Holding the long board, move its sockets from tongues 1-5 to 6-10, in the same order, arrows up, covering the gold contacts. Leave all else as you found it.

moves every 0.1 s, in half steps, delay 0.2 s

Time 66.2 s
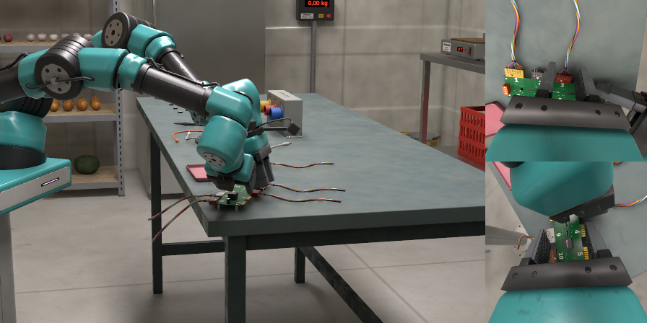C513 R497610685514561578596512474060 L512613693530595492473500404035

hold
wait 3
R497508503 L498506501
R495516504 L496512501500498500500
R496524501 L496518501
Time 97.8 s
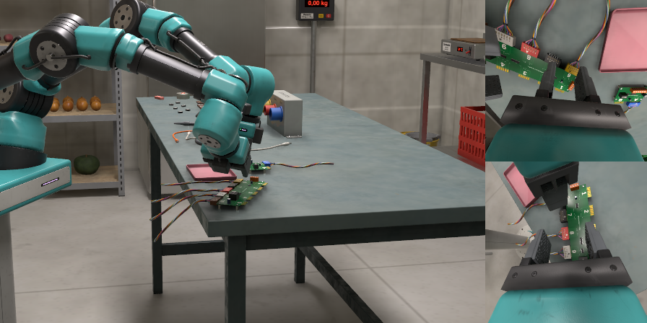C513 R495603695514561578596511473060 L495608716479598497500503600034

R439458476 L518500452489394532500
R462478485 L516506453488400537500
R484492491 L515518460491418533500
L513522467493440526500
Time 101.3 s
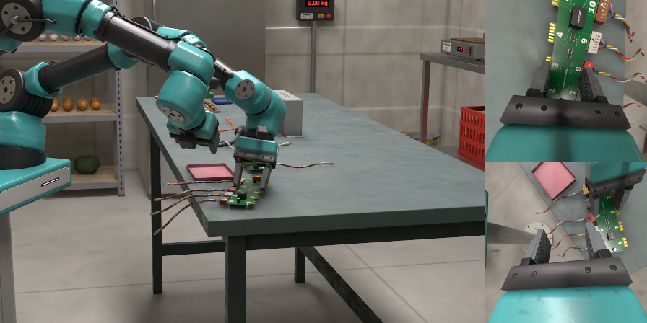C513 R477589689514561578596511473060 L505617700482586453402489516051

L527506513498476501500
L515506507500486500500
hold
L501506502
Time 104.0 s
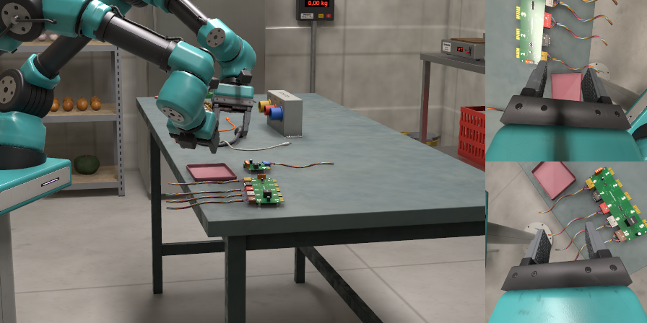C513 R477589689514561578596511473060 L492589726493586450401489494060

hold
hold
hold
hold
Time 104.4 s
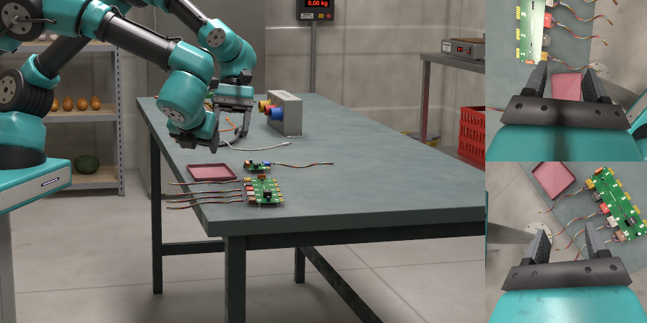C513 R477589689514561578596511473060 L492589726493586450401488494060

hold
hold
hold
hold
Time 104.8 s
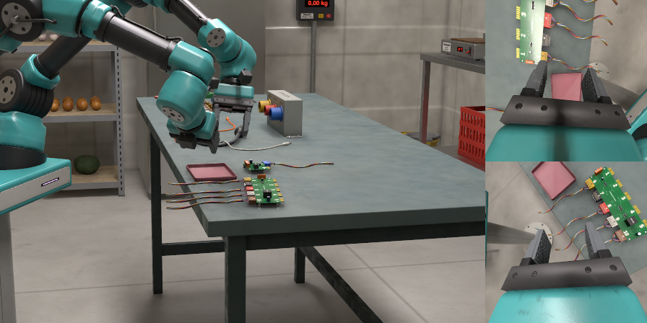C513 R477589689514561578596511473060 L492589726493586450401488494060

done
